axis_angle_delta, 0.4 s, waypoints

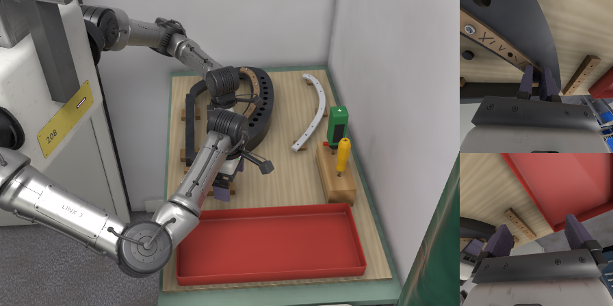R 440 88 167, 0 0 -100, 0 -100 0, 94. L 341 329 88, 6 -13 -99, 37 -92 14, 16. Base. Camera 738 -718 1084, -25 68 -69, 95 33 -2

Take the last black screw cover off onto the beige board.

right position: 0.0 0.0 0.0
left position: -1.0 1.3 1.2; rotation: 0.92 0.40 0.00 7.1; gripper: 0.0
base: 0.0 0.0 0.0
